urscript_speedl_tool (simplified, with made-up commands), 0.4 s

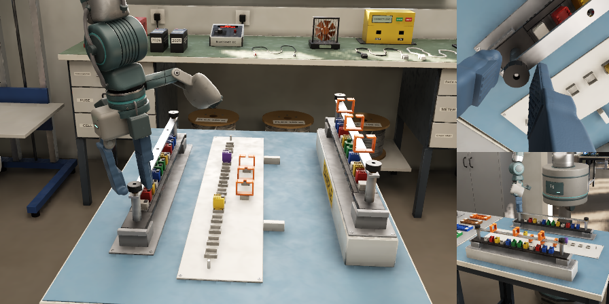R -150 395 833, 10 99 6, 84 -12 52, 32. Base. Camera 504, 0 38 93, 100 -1 0

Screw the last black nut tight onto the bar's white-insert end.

speedl(in_tool([0.029, -0.013, -0.001, -0.01, 0.26, -2.03]), a=5)
rq_move(163)
set_base([0.000, 0.000, 0.000])
